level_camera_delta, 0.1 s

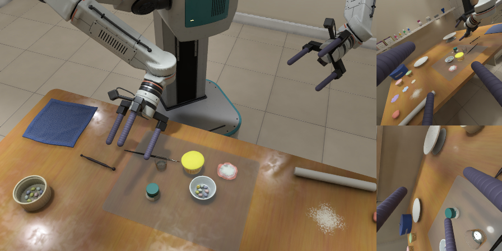R -163 671 503, -37 43 -82, -81 29 51, 116. L 360 578 721, -75 7 -66, -63 24 74, 116. Camera 815, 0 76 65, 100 -1 0

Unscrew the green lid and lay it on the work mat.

R516504501508496494500 L500500500
